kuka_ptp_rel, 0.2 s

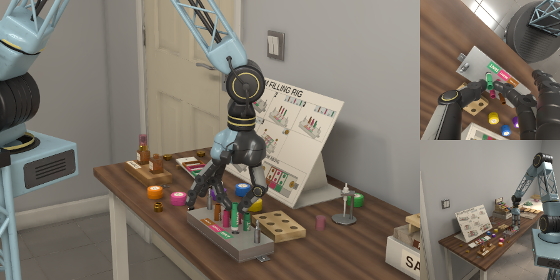R joints 72 28 15 121 -10 36 -155, 329 -455 902, -1 6 -100, -24 97 7, 9, tips 0 -17 175, 30 96 176, 0 15 177, -30 95 177. Torso joints 481. Base. Camera -731 -1222 1452, 75 59 -30, 62 -79 0

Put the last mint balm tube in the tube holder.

PTP_REL {A1 0.08, A2 0.30, A3 0.02, A4 0.25, A5 -0.03, A6 -1.00, A7 -0.05}
GRIP(0.0)
